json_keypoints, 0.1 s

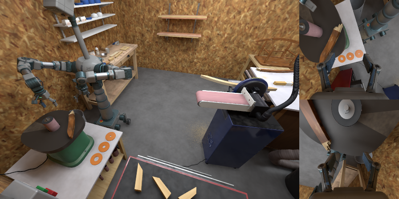R 511 -83 1088, 0 0 -100, 35 -94 0, 76. L 435 178 1141, -3 -38 -92, -88 44 -15, 78. Base. Camera 1051 857 1764, -74 -16 -66, -19 98 -2
{"right": {"points": [510.4, -83.3, 1208.1, 493.6, -38.3, 1088.1, 527.5, -128.0, 1088.1]}, "left": {"points": [438.9, 224.1, 1252.1, 391.8, 199.7, 1133.8, 478.4, 156.4, 1148.8]}, "base": [0.0, 0.0, 0.000]}

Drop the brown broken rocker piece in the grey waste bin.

{"right": {"points": [520.3, -48.8, 1196.6, 501.8, -5.6, 1077.0, 538.1, -90.1, 1076.2]}, "left": {"points": [434.0, 255.5, 1241.7, 389.7, 217.1, 1127.1, 477.5, 189.3, 1140.2]}}
